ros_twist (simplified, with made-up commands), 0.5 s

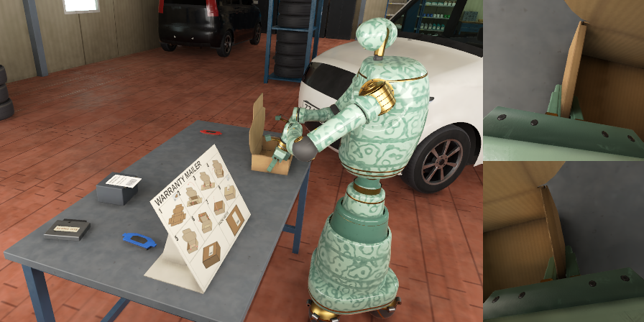R 455 -148 826, 44 1 -90, 3 -100 1, 9. L 447 102 824, 42 2 -91, 2 -100 -1, 9. Base. Camera 202 1614 1571, 22 -88 -43, -96 -26 4

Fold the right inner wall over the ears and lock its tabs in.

right_twist: {linear: {x: 0.000, y: 0.000, z: 0.000}, angular: {x: 0.00, y: 0.00, z: 0.00}}
right_gripper: {position: 0.007}
left_twist: {linear: {x: 0.000, y: 0.000, z: 0.000}, angular: {x: 0.00, y: 0.00, z: 0.00}}
left_gripper: {position: 0.006}
cmd_vel: {linear: {x: 0.000, y: 0.000}, angular: {z: 0.000}}
